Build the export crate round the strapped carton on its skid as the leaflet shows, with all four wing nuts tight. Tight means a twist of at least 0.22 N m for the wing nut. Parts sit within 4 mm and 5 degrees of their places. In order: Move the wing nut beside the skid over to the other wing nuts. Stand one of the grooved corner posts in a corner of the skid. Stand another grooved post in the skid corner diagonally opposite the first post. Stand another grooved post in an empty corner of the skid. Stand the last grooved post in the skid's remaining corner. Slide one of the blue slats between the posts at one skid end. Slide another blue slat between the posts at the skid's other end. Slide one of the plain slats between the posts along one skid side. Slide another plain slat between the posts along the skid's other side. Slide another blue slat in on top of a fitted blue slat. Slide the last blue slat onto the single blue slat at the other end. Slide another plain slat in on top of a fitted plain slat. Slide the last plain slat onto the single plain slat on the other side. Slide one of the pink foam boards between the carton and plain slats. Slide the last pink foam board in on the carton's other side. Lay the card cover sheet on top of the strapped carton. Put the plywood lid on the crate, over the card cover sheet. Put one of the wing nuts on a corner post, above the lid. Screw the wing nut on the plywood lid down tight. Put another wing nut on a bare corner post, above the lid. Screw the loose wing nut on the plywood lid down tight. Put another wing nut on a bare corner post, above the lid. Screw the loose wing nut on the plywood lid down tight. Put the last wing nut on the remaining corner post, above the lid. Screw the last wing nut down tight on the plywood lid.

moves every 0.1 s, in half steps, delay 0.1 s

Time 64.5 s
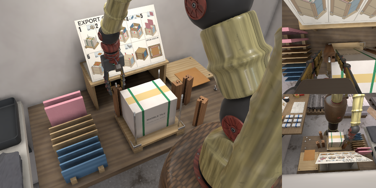C542 R466673454500600501590499543052e505524396

R518392496500498500500
R536402493500496500500
R558426491498492499500
R580450490498490499500
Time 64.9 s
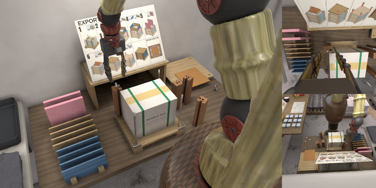C542 R469653454500600502590499545052e511510389

R604480487498488499500
R621500487500486500500
R634516481498484499500
R638518480498482499500
